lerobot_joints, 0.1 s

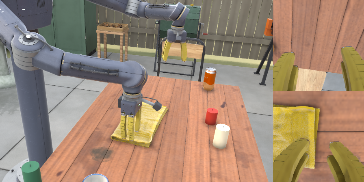R joints 65 18 -75 51 -142 97 -6, 737 -193 793, 0 0 -100, 15 -99 0, 37. L joints 66 37 -61 72 108 -119 9, 699 349 923, 0 0 -100, -86 -51 0, 81. Camera 1113 -926 1370, -40 81 -44, 89 46 4
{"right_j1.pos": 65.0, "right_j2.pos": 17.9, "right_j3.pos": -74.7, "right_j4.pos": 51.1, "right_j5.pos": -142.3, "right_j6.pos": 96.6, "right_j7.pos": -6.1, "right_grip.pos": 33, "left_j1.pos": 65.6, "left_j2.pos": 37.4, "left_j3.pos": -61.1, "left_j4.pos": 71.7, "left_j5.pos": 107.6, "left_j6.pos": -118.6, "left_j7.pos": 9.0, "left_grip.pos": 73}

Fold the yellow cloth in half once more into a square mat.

{"right_j1.pos": 65.1, "right_j2.pos": 17.9, "right_j3.pos": -74.7, "right_j4.pos": 51.0, "right_j5.pos": -142.3, "right_j6.pos": 96.6, "right_j7.pos": -6.1, "right_grip.pos": 32, "left_j1.pos": 65.6, "left_j2.pos": 37.4, "left_j3.pos": -61.0, "left_j4.pos": 71.6, "left_j5.pos": 107.5, "left_j6.pos": -118.6, "left_j7.pos": 8.0, "left_grip.pos": 73}
